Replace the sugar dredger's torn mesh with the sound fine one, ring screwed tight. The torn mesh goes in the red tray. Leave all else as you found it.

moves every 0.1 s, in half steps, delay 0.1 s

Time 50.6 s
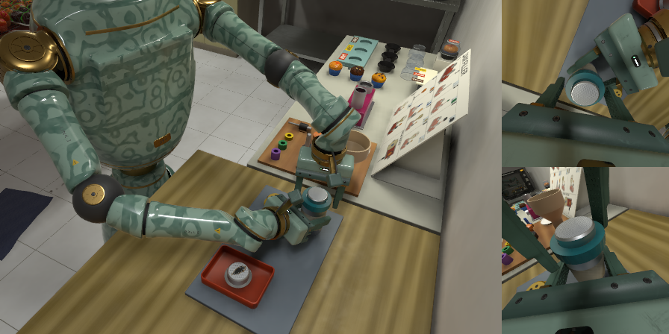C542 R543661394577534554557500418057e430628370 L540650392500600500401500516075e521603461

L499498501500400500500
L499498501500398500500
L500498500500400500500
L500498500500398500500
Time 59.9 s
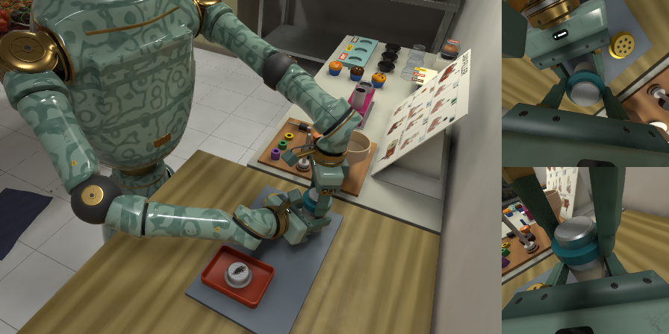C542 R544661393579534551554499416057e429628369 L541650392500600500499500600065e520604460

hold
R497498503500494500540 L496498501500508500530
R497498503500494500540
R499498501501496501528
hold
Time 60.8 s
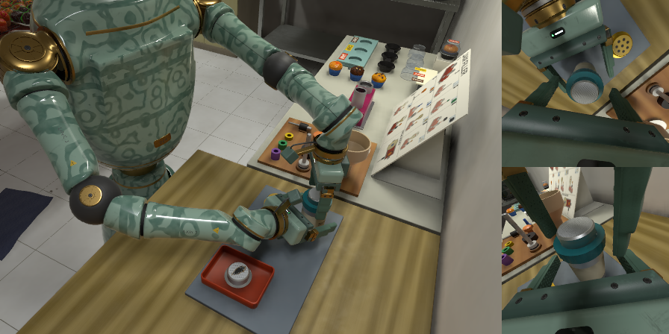C542 R542660392578534553556500417100e428628368 L540648392500600501499499600095e520603460

R445464465 L506422531500464500500
R440462464 L510426552500460500500
R442462465 L517434568501458501500
R445462465 L520442579501458501500
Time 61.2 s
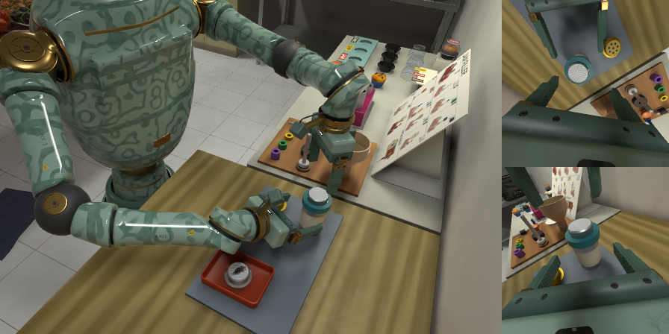C542 R531653385578535552556500417100e416624359 L542632398500600500472500596095e527597466

R453468468 L517452576501464501500
R467478479 L513464561501472501500
R480486489 L509476540501482501500
L504490518501492501500
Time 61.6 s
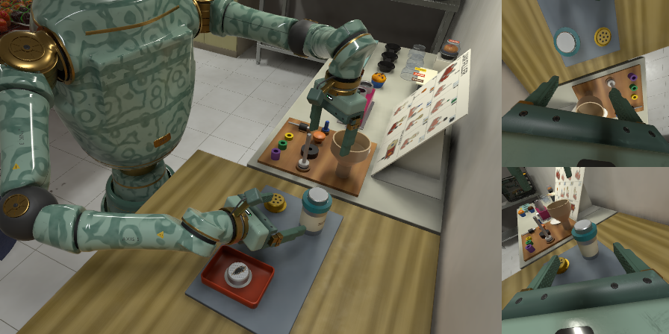C542 R521646378578534552556500417100e406621353 L546622414501600500447500585095e537590481

hold
R500500500
hold
hold
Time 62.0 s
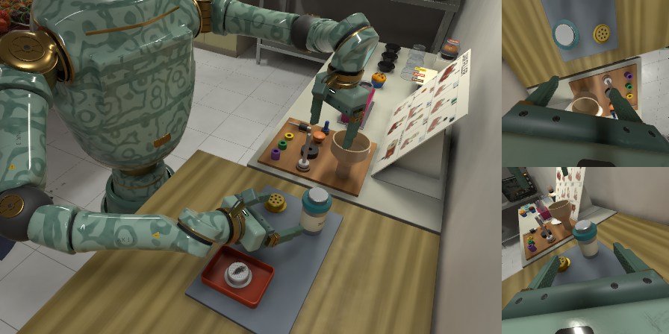C542 R520646378578534553556500417100e405621353 L547620416500600500444500583095e538588484

hold
hold
hold
hold
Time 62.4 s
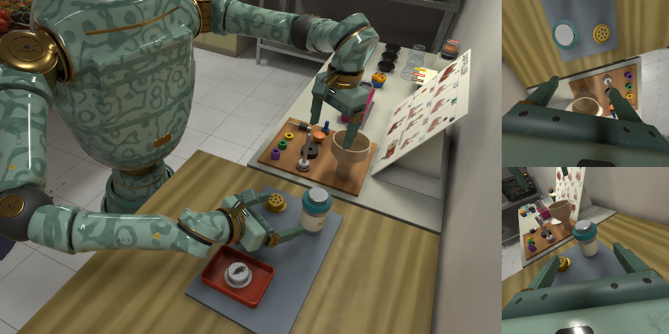C542 R520646378578534553556500417100e405621353 L547620416500600500444500583095e538588483

hold
hold
hold
hold
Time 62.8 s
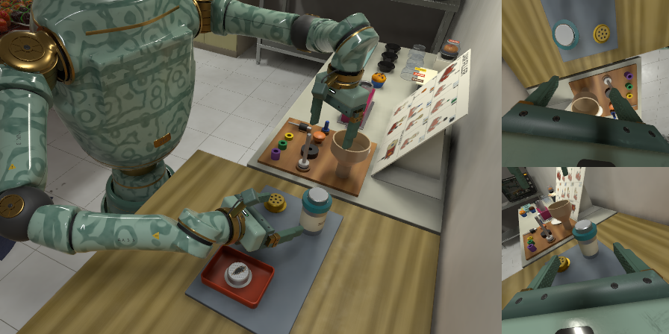C542 R520646378578534553556500417100e405621353 L547620416500600500444500583095e538588483

done
